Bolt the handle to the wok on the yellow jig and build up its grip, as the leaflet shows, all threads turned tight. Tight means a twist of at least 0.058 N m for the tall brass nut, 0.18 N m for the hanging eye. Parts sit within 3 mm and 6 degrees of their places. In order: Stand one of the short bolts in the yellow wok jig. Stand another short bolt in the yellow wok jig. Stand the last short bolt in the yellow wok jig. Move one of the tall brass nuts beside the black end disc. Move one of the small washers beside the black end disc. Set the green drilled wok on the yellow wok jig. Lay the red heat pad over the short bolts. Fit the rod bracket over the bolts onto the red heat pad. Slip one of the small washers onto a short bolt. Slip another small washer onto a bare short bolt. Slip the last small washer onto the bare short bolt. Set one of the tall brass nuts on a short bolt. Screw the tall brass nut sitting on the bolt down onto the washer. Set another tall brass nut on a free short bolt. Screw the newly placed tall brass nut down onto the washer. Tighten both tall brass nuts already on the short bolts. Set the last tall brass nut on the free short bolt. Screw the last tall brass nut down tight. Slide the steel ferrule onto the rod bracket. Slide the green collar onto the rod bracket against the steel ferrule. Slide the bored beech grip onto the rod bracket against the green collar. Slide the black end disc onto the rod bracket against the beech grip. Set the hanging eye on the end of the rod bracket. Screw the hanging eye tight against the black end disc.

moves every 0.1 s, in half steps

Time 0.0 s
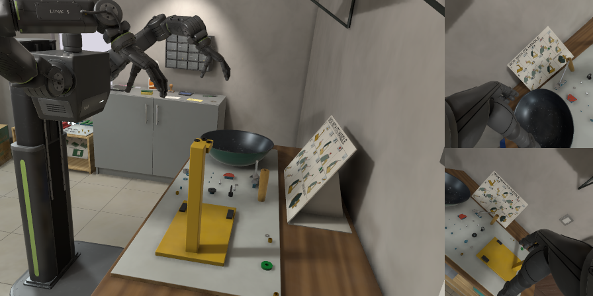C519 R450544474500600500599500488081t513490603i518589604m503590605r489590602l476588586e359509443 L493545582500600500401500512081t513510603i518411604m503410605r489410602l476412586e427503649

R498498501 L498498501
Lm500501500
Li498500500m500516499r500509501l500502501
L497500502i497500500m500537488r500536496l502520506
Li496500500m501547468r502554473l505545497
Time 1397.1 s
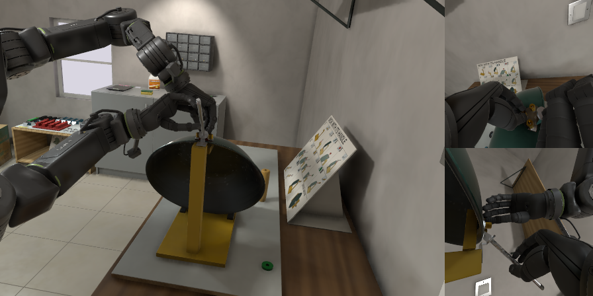C519 R489548423595512472528430566011t513528604i517551606m503551605r490551602l477553592e420564347 L492559443517594470412500452000t513465603i518454605m503456605r489459602l476457592e424505509

Lt500497499i499502499
hold
Lt501498499
Li500503500
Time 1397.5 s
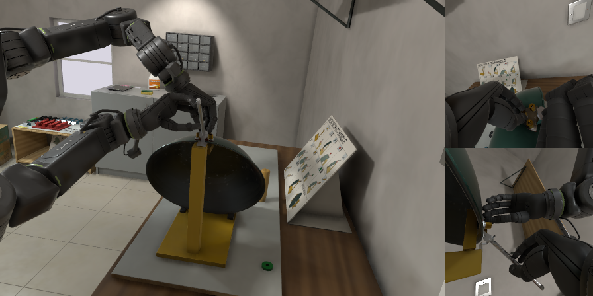C519 R489548423595512472528430566011t513528604i517551606m503551605r490551602l477553592e420564347 L492559443517594470412500452000t512466603i517453605m503456605r489459602l476457592e424505509

Lt501496499
Lt501497499
Lt501496499i500503499
Lt501494498i500505498r500499500
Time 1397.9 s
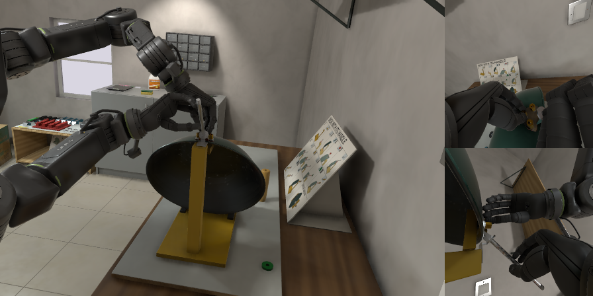C519 R489548423595512472528430566011t513528604i517551606m503551605r490551602l477553592e420564347 L492559443517594470412500452000t513466603i518453606m503456605r489459602l476457592e424505509

Lt501493498m500501500r500501500
Lt501494498
L499498498
hold
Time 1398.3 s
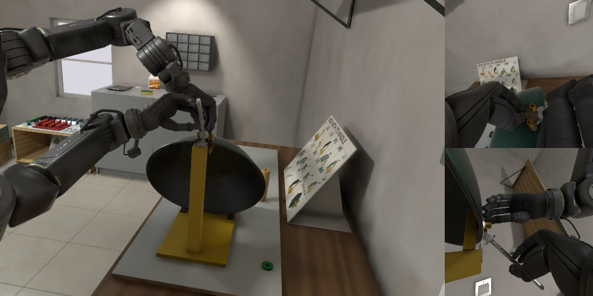C519 R489548423595512472528430566011t513528604i517551606m503551605r490551602l477553592e420564347 L492559443517594470412500452000t512465603i518453605m503457605r489459602l476457592e424505509

hold
Lt501493498i499505498
Lt501493498
hold
Lt502493498
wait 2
Lt503490496i499508497
L496500498500502500500t503486495i499510497m501501499
L496500498500506500500t504484494i499511496m501502499
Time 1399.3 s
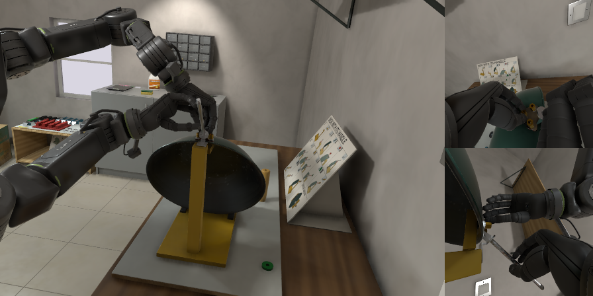C519 R489548423595512472528430566011t513528604i517551606m503551605r490551602l477553592e420564347 L492559443517594470412500452000t511467604i518450606m503457604r489460602l476457592e424505509

Lt504483493i499512495
L499500498500504500500t504482493i499514495m500502499
hold
hold
Li498515494
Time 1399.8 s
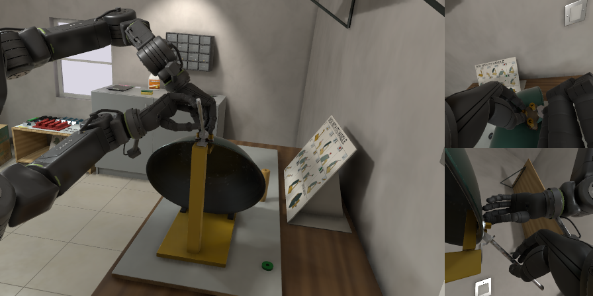C519 R489548423595512472528430566011t513528604i517551606m503551605r490551602l477553592e420564347 L492559443516594469411500454000t512466604i519450606m504458604r489460602l476457592e424505510

hold
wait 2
L499500498500514500500
L501500497500526500500
L499500498500524500500
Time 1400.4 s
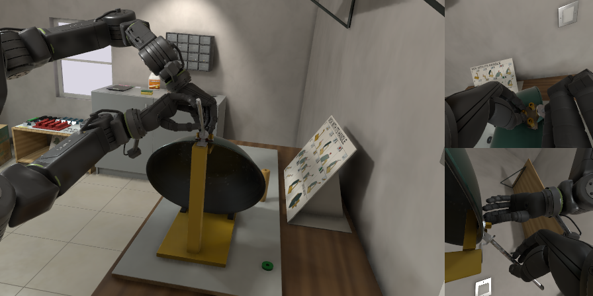C519 R489548423595512472528430566011t513528604i517551606m503551605r490551602l477553592e420564347 L492559443513594468407500462000t512466604i518450606m504459603r489460602l476457592e423506511

L499500498
hold
hold
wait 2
L499500496500512500500
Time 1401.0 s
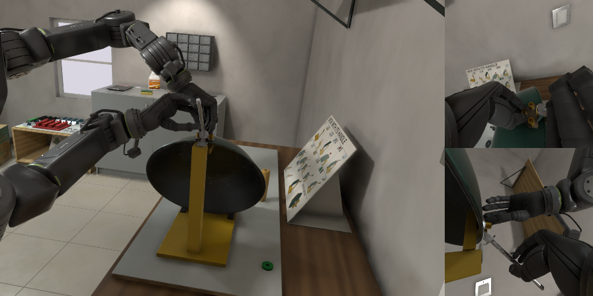C519 R489548423595512472528430566011t513528604i517551606m503551605r490551602l477553592e420564347 L492559443512594468406500465000t512466604i518450606m504459603r489460602l476457592e422506512

L501500497500520500500
hold
L501500497500510500500
L499500496
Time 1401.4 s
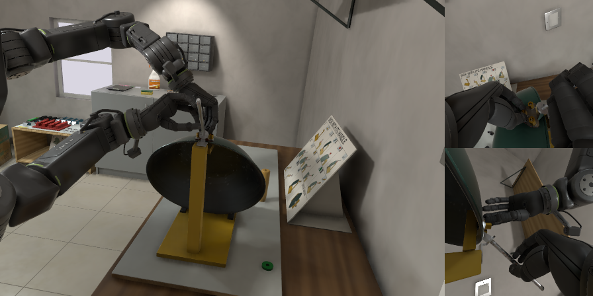C519 R489548423595512472528430566011t513528604i517551606m503551605r490551602l477553592e420564347 L492559443509594467404500474000t513466604i518450606m504459603r489460602l476457592e421507513

hold
hold
L498500497502508499500
L499500498502512499500
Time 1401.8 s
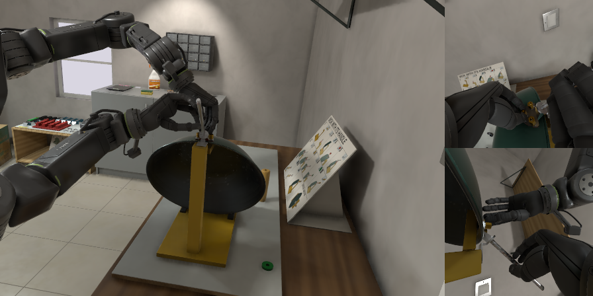C519 R489548423595512472528430566011t513528604i517551606m503551605r490551602l477553592e420564347 L492559443508594467403500476000t513466604i518449606m504459603r489460602l476457592e421507513

L501500497500512500500
hold
hold
hold
L498500497
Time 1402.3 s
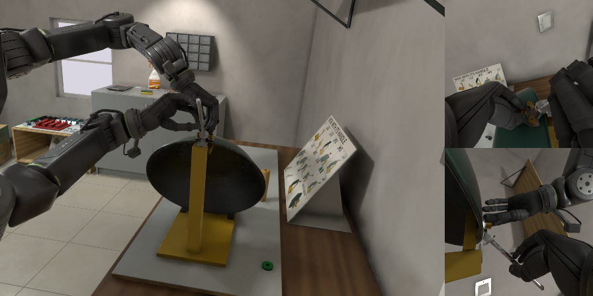C519 R489548423595512472528430566011t513528604i517551606m503551605r490551602l477553592e420564347 L492559443507594466402500480000t513466604i518450606m504459603r489460602l476457592e421508514

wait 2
Lt502486494i499512496
L499500498t501495498i499504499
Lt500501500i500499500m500499500r500499500l500499500
Lt500501500i500499500m500498500r500498500l500498500
Lt500502500i500498500m500497500r500497500l500497500
Lt500502500i500498500m500496501r500497500l500497500
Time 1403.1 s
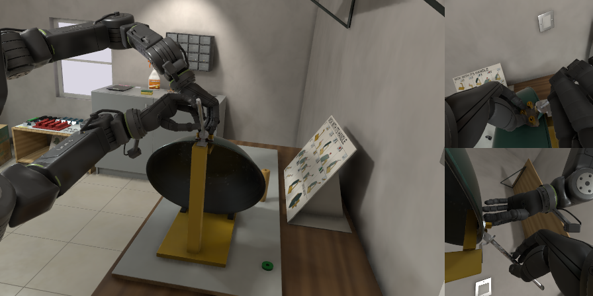C519 R489548423595512472528430566011t513528604i517551606m503551605r490551602l477553592e420564347 L492559443507594466402500480004t512469605i519447607m504458602r489457602l476455592e421508514

Lt500505500i500496500m500492502r500494500l500495500
Li499499499m500490502r500492500l500494500
L498498497t500503500i499501499m500489502r500492500l500494500
Li499503499m500495501l500495500
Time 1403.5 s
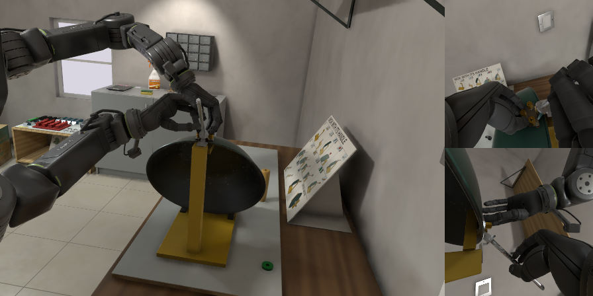C519 R489548423595512472528430566011t513528604i517551606m503551605r490551602l477553592e420564347 L492559443507594466402500480014t512474605i518446606m504447605r489449602l476449592e421508514

Lm500499501
Ll501498500
L499498498
Lm500501500
hold
Lm499501500
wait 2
R479496504 L498480501
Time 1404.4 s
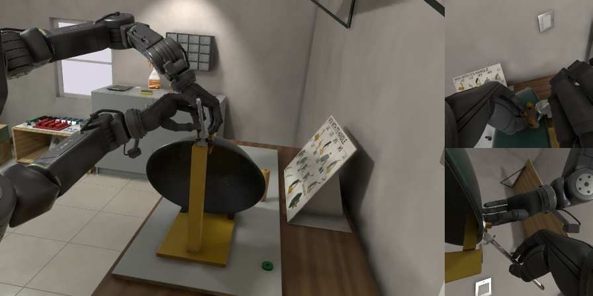C519 R489548423595512472528430566011t513528604i517551606m503551605r490551602l477553592e420564347 L492559443507594466402500480013t512474605i517448605m503449605r489448602l477446592e421508514

R460492505e489522505 L499466510500502500500e491486504
R442484486505500504500e477536491 L499468542500508500500m500499500e471496524
R437474456512500507500e465546473 L493486577500516500500e452516547
R448464419517500511500e458542448 L490512605499524498500e437538561
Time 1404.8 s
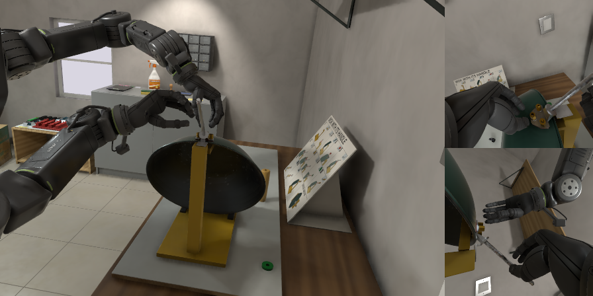C519 R481546421595515472530429564011t513528604i517551606m503551605r490551602l477553592e417569345 L493555449505594466401500484013t512474605i517448605m503448605r489448602l477446592e417507517

R465460393521500513500e453540433 L488532619499528498500
R479458375523502513500e453532426 L487548621499530498500
R485456369524502515500 L488554619500530500500
R488454366526502517500 L488560616500532500500
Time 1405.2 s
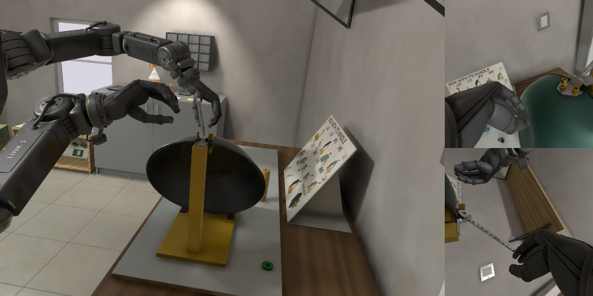C519 R477540406594525475535425556011t513528604i517551606m503551605r490551602l477553592e410575333 L491561467501594465400500499013t512474605i517448605m503448605r489448602l477446592e405516527

R491452367526504517500 L488562616500532500500
R495448369528506517500e475470416 L487564617500534500500
R503446371529508519500 L487562617500534500500
R511442375530508521500 L487564617499534498500
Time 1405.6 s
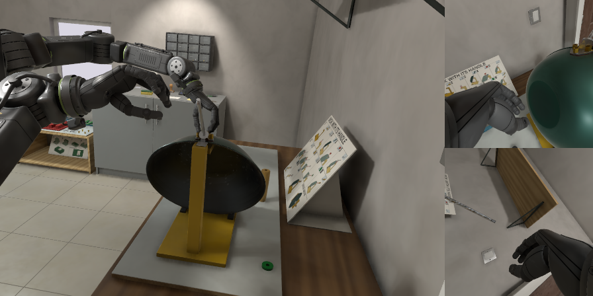C519 R476532381589540478545421541011t513528604i517551606m503551605r490551602l477553592e405570319 L489573489492593465402499520013t512474605i517448605m503448605r489448602l477446592e398523531

R516438376532510522500 L487564617501534497500
R519438377532512522500e492440438 L484564614501532497500
R521440376532512522500e489438440 L479566610502530499500
R518444375532514522500e487440444 L467572601500524500500
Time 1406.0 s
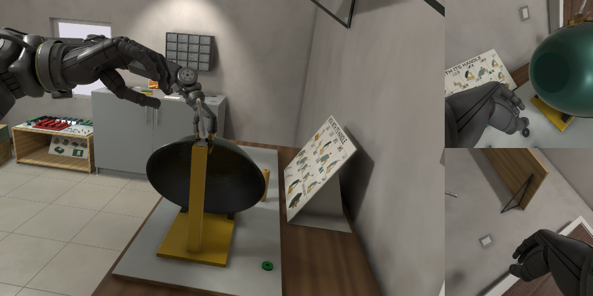C519 R479523360582555482558422524011t513528604i517551606m503551605r490551602l477553592e403561308 L486584509486593466407500538013t512474605i517448605m503448605r489448602l477446592e400526530

R516448372532514522500 L453576591500516500500
R513452371530516523500e477442448 L439582581
R510456371529516522500e466424438 L429584574502500499500
R508462375526516521500e456410433 L423584568502496499500
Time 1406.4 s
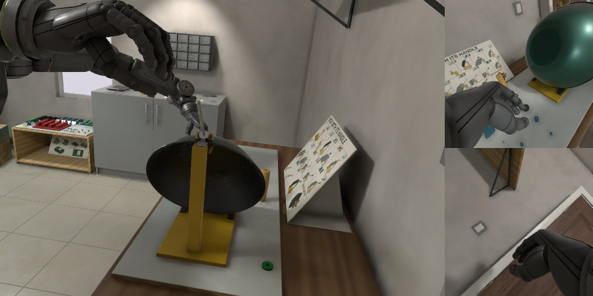C519 R482515339572568487569428505011t513528604i517551606m503551605r490551602l477553592e399551298 L478598524484593466410500544013t512474605i517448605m503448605r489448602l477446592e400530530

R506466383525516519500e452410438 L421584565502494499500
R503474404520514516500e463432459 L423578561500494500500e479530504
R501480430515510512500 L430574554500494500500e482536502
R501488458 L443560545e486538500
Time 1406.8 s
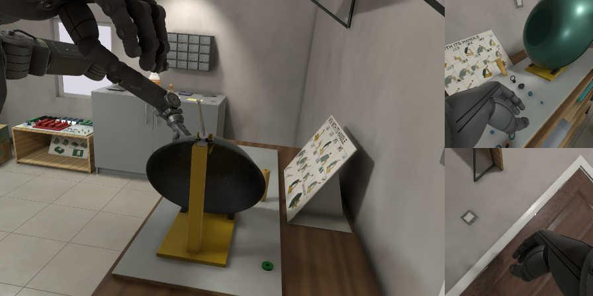C519 R483511324564576490576435492011t513528604i517551606m503551605r490551602l477553592e392539290 L467610534485593466409501541013t512474605i517448605m503448605r489448602l477446592e395535532

L456546534501496502500e488534501
L471528522
hold
hold
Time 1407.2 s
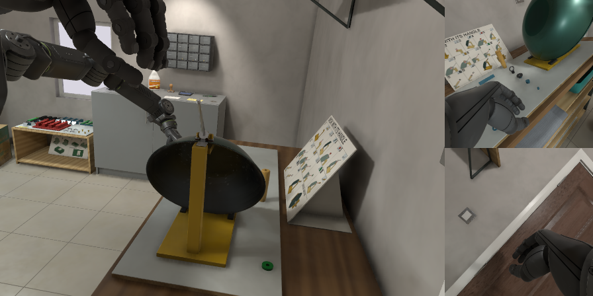C519 R483510320562578491577437489011t513528604i517551606m503551605r490551602l477553592e392538290 L460618539485593466408500540013t512474605i517448605m503448605r489448602l477446592e394539532

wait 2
Li500499500m501500500
Lt500506501i500492502m501505496r500502499
Lt500519502i498478502m501515483r501513490l502507497
Lt500530500i496469499m501514470r502520473l505518485
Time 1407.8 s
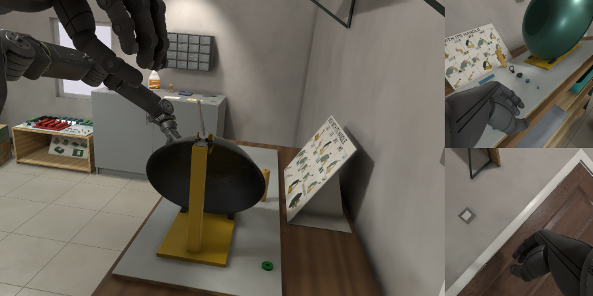C519 R483510320562578491577437489011t513528604i517551606m503551605r490551602l477553592e392538290 L460618540485593466408500539020t512480606i517439607m504454600r489452600l478448591e394539532

Lt501531498i496472497m501508466r503517463l506522470
Lm501502477r501505467l503513467
Lm501500488r500500482l500504474
Li499498499m500501495r500497492l499498489
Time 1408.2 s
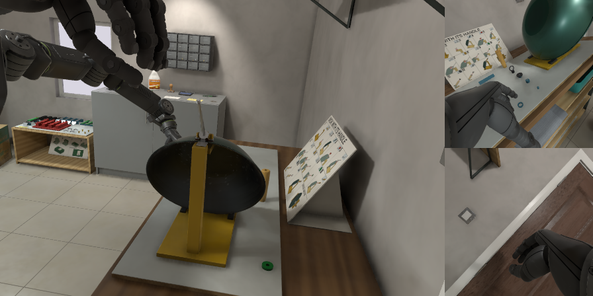C519 R483510320562578491577437489011t513528604i517551606m503551605r490551602l477553592e392538290 L460618540485593466408500539059t513509604i513412604m505463566r492467560l482468556e394539532

Lm500500497r500499497l500500497
Lr500499497l501500498
hold
hold
Ll500500499
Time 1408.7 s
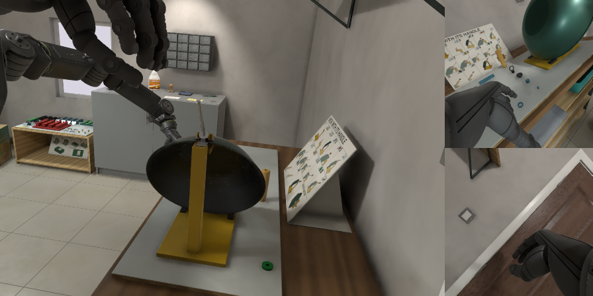C519 R483510320562578491577437489011t513528604i517551606m503551605r490551602l477553592e392538290 L460618540485593466408500539061t513510603i513411604m505463563r492466555l483468551e394539532

B505504500
B514513500
B524523500
B528527500
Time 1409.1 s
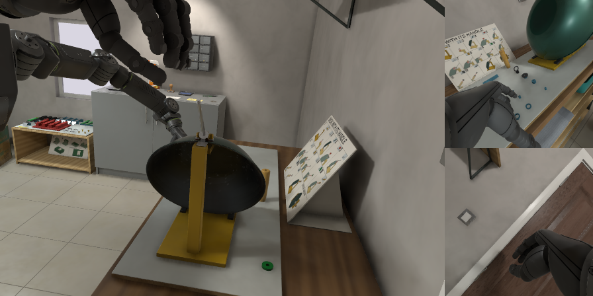C519 R490510324563577491577437489011t513528604i517551606m503551605r490551602l477553592e398538294 L467617544485593466408500539061t513510603i513411604m505463563r492466555l482468550e400539536

B524523500
B513512500
hold
hold
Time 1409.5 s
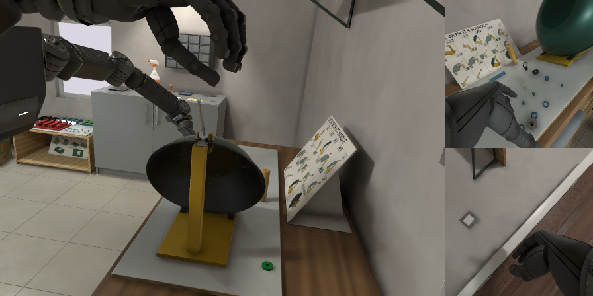C519 R497510330562578491577437489011t513528604i517551606m503551605r490551602l477553592e404538299 L473619549485593466408500539061t513510603i513411604m505463563r492466555l482468550e406538542

hold
hold
hold
R509502506
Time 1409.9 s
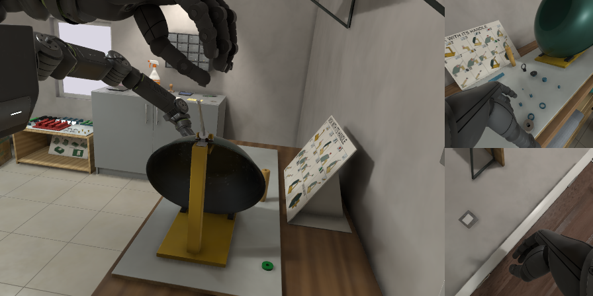C519 R497510330562578491577437489011t513528604i517551606m503551605r490551602l477553592e405538299 L473619549485593466408499539061t513510603i513411604m505463563r492466555l482468550e407539541

hold
hold
hold
hold
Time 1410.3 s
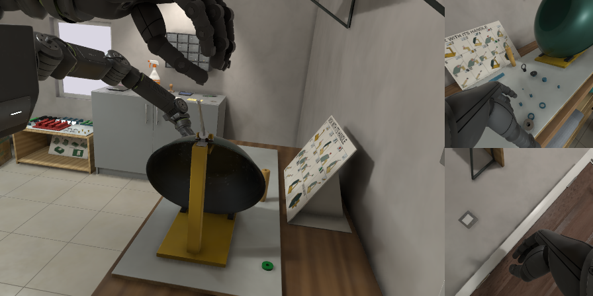C519 R496510329563578491577437489011t513528604i517551606m503551605r490551602l477553592e404538299 L472618549485593466408500539061t513510603i513411604m505463563r492466555l482468550e407539541

hold
hold
hold
hold
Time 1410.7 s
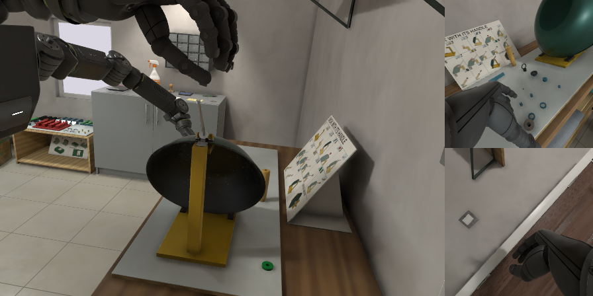C519 R497510329562578491577437489011t513528604i517551606m503551605r490551602l477553592e405538299 L473618549485593466408500539061t513510603i513411604m505463563r492466555l482468550e407539541

hold
hold
hold
L499514498t499496501i500503501
L499528498t499489501i500512502
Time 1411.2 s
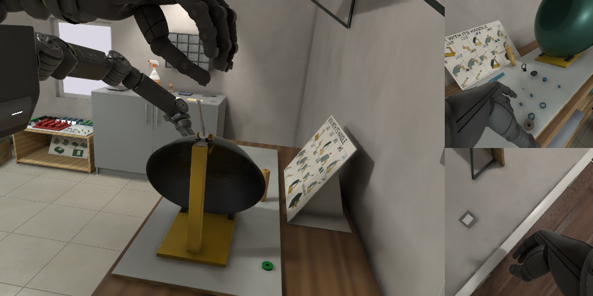C519 R496510329562578491577437489011t513528604i517551606m503551605r490551602l477553592e405538299 L473618549485593466408500539060t513510603i513411604m505463563r492466555l482468550e407539541

L497536499t500484501i500517502
L497534499t500487500i500514500
L497524499t500489500i500511500
Lt500493500
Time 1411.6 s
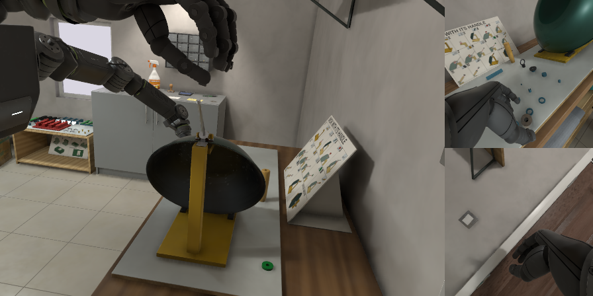C519 R497510329562578491577437489011t513528604i517551606m503551605r490551602l477553592e405538299 L473624549485593466408500539036t513495604i513428605m505463563r492466555l482468550e409544539

Lt500492500i500506500m500500499
Lt500498500i500502500
Lt500497500i500503500
Lt500498500i500504500
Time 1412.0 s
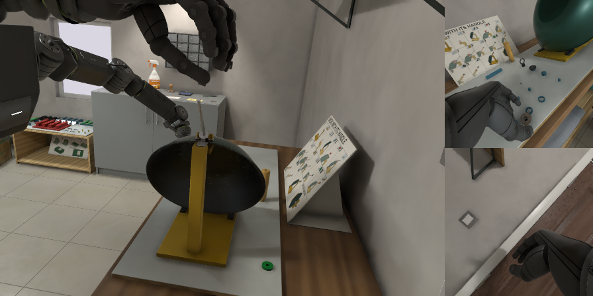C519 R496510329562578491577437489011t513528604i517551606m503551605r490551602l477553592e405538299 L473625549485593466408500539026t513488605i513435605m505463562r492466555l482468550e410545539

Lt501490499i501511499m500500499r500500498l500499498
Lt500499500i500501500m500500501r500501500l500499500
Lt499500500m500500501
Lt499503500r500500501l500500501
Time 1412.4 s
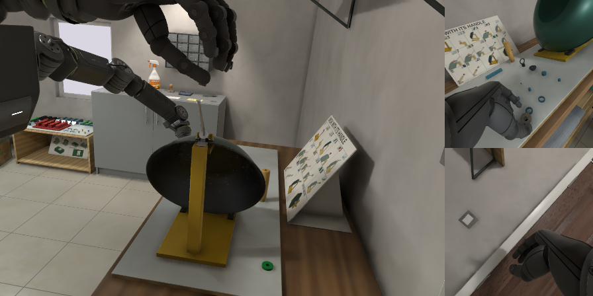C519 R496510329562578491577437489011t513528604i517551606m503551605r490551602l477553592e405538299 L473625549485593466408500539021t513484604i513438605m505463562r492467555l482467550e410545539

hold
hold
L497510499
L496522498499500498500
L496528498
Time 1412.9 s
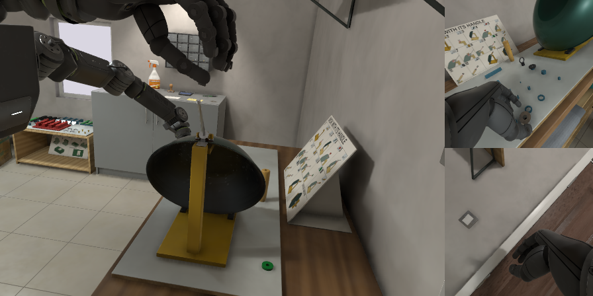C519 R496510329562578491577437489011t513528604i517551606m503551605r490551602l477553592e405538299 L473628549485593465408500540022t512485604i513437605m505463563r492466555l482467550e410547538

L496528498
L499518498
hold
hold
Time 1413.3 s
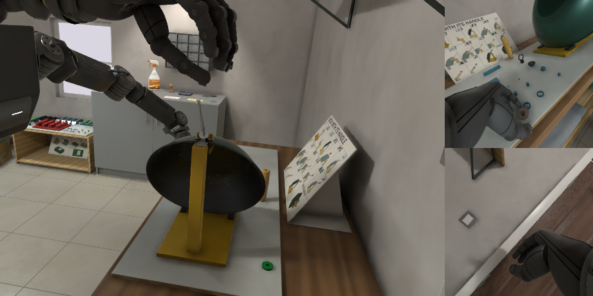C519 R496510329562578491577437489011t513528604i517551606m503551605r490551602l477553592e405538299 L473631549486593465408501539022t512485604i513437605m505463563r492466555l482467550e412551536

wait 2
Lt500495500i500505500
hold
Li500505500
Lt500496500i500505500
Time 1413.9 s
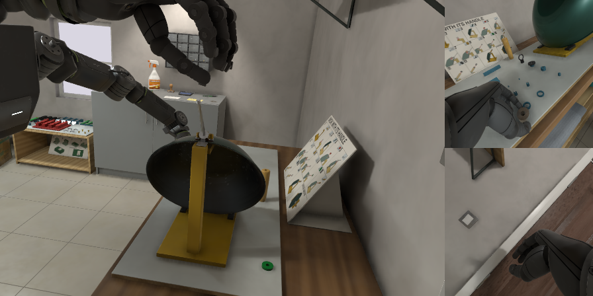C519 R496510329562578491577437489011t513528604i517551606m503551605r490551602l477553592e405538299 L473631549486593465408500539016t513481604i513441605m505463563r492466555l482467550e412551536

Lt500497500i500505500
Lt500497500i500505500
Lt500496500i500506500
Lt500498500i500504499
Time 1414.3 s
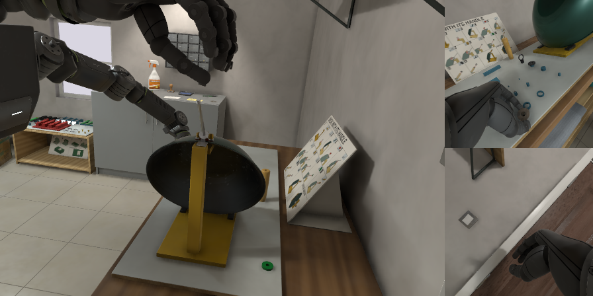C519 R496510329562578491577437489011t513528604i517551606m503551605r490551602l477553592e405538299 L473631549486593465408500539012t513479604i513445606m505463563r492466555l482467550e412551536

Lt501494499i501506498m500500497r500500498l500500498
hold
Lt501491498i501508498r500500497l501500498
Lm500500497l501500498
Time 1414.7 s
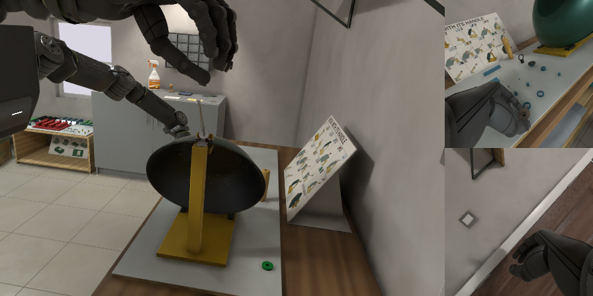C519 R496510329562578491577437489011t513528604i517551606m503551605r490551602l477553592e405538299 L473631549486593465408500539011t513478605i513446605m505463560r492466553l482467548e412551536

Lt500491498r500500498
Li501508498m500500497r500500498l500500498
Lm500500497r500500498l500500498
Li501509498r500500498
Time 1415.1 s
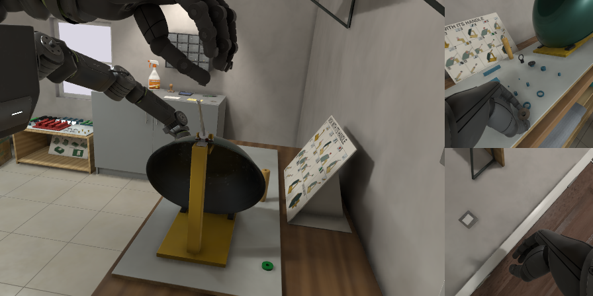C519 R496510329562578491577437489011t513528604i517551606m503551605r490551602l477553592e405538299 L473631549486593465408500539011t512478604i513447606m505463557r492466551l482467546e412551536

L498496497
L498478494
L501460487502498499500m500500499r500499499l500499499
L515444461506496498500e459444532
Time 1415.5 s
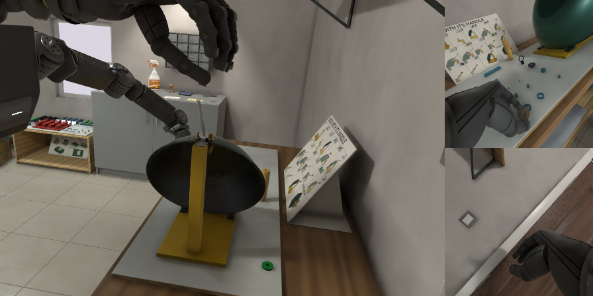C519 R497510329562578491577437489011t513528604i517551606m503551605r490551602l477553592e405538299 L473629548486593465408500539010t512478604i513447606m505463555r492466550l482467545e410548538

L532438428511494498500
L544436401515492497500
L552438386517492496500t501490498r499499499l500499499
L554442380517492493500t501489498i502510497m500499499
